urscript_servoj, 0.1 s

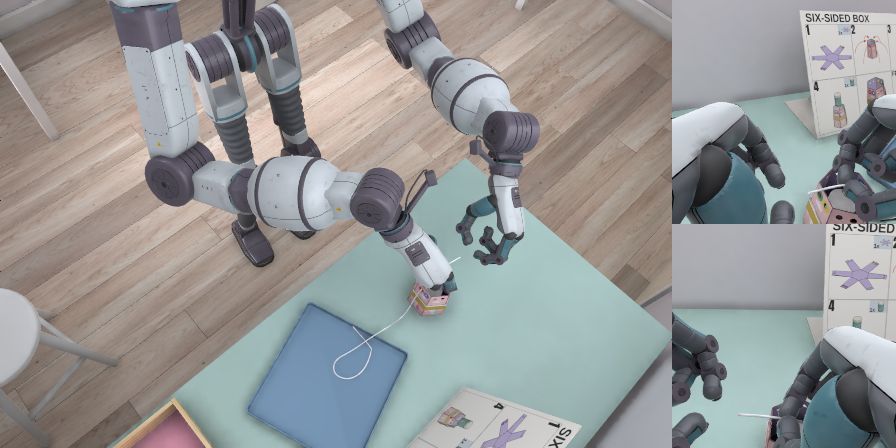R joints 30 15 -29 105 13 -73 58, 694 -6 913, 9 44 -89, 97 -25 -3, 0, tips 24 50 133, 28 64 135, 9 56 79. L joints 27 18 -15 101 40 -66 27, 697 72 923, -2 -57 -82, -100 6 -2, 6, tips 24 -40 133, 27 -77 136, 9 -54 93. Torso joints 561. Base. Camera 880 -490 1932, -34 32 -88, 60 80 6
servoj([0.5218, 0.2661, -0.5115, 1.8248, 0.2281, -1.2788, 1.0134]) # right
rq_move(255) # right
set_thumb([0.024, 0.050, 0.133]) # right
set_index([0.028, 0.064, 0.135]) # right
set_middle([0.009, 0.056, 0.079]) # right
servoj([0.4664, 0.3068, -0.2651, 1.7596, 0.7040, -1.1548, 0.4776]) # left
rq_move(243) # left
set_thumb([0.024, -0.040, 0.133]) # left
set_index([0.027, -0.077, 0.136]) # left
set_middle([0.009, -0.054, 0.093]) # left
set_torso([0.561])
set_base([0.000, 0.000, 0.0000])

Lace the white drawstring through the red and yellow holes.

servoj([0.5547, 0.2896, -0.5459, 1.8344, 0.1722, -1.3665, 0.9870]) # right
rq_move(254) # right
set_thumb([0.025, 0.056, 0.130]) # right
set_index([0.029, 0.058, 0.132]) # right
set_middle([0.009, 0.055, 0.079]) # right
servoj([0.4941, 0.3282, -0.3091, 1.7264, 0.7489, -1.1392, 0.3659]) # left
set_index([0.026, -0.078, 0.135]) # left
set_middle([0.009, -0.055, 0.092]) # left
set_base([0.000, 0.000, 0.0002])
